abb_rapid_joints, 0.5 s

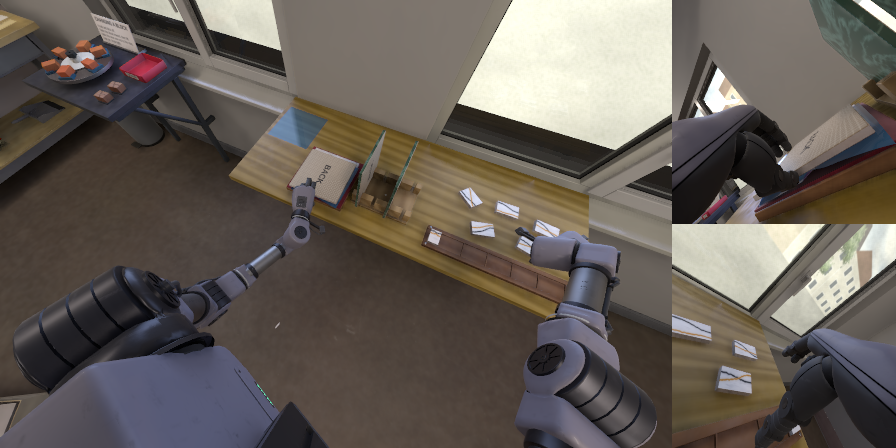R joints 70 3 8 137 33 -136, 806 -288 150, 24 -27 -93, 88 -34 32, 96, tips 15 -12 123, 26 105 124, 5 106 125, -16 106 122, -40 102 103. L joints -9 16 76 -96 -36 116, 497 447 57, 56 49 -66, -57 -35 -74, 28, tips 15 -25 125, 22 -68 126, 5 -68 125, -11 -40 66, -27 -38 59. Torso joints 526. Base. Camera 204 42 797, 31 29 -91, 68 -73 0
T_ROB_R: MoveAbsJ [69.7,3.2,8.2,136.8,32.6,-135.7], vmax, fine, tool0;
T_ROB_R: g_MoveTo 96.0;
T_ROB_R: Set_thumb [15.0,-12.1,123.1];
T_ROB_R: Set_index [25.9,105.4,124.4];
T_ROB_R: Set_middle [5.0,106.3,125.3];
T_ROB_R: Set_ring [-16.1,106.2,121.7];
T_ROB_R: Set_little [-39.7,102.0,103.2];
T_ROB_L: MoveAbsJ [-8.5,16.5,76.2,-95.6,-36.4,116.3], vmax, fine, tool0;
T_ROB_L: g_MoveTo 28.2;
T_ROB_L: Set_thumb [14.6,-24.9,124.8];
T_ROB_L: Set_index [22.4,-68.3,125.7];
T_ROB_L: Set_middle [5.0,-67.9,124.9];
T_ROB_L: Set_ring [-11.3,-40.4,66.3];
T_ROB_L: Set_little [-27.1,-38.0,59.5];
Set_torso [525.8];
Set_base [0.0,0.0,0.0];

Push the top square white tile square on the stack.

T_ROB_R: MoveAbsJ [69.6,3.2,8.5,137.0,32.7,-135.9], vmax, fine, tool0;
T_ROB_L: MoveAbsJ [-5.9,16.6,73.7,-95.9,-35.6,116.5], vmax, fine, tool0;
T_ROB_L: g_MoveTo 26.3;
T_ROB_L: Set_thumb [15.5,-27.2,123.9];
T_ROB_L: Set_index [22.5,-68.2,125.8];
T_ROB_L: Set_middle [5.0,-68.3,125.0];
T_ROB_L: Set_ring [-11.4,-40.4,66.4];
T_ROB_L: Set_little [-27.4,-37.9,59.6];
Set_base [0.2,0.0,0.0];
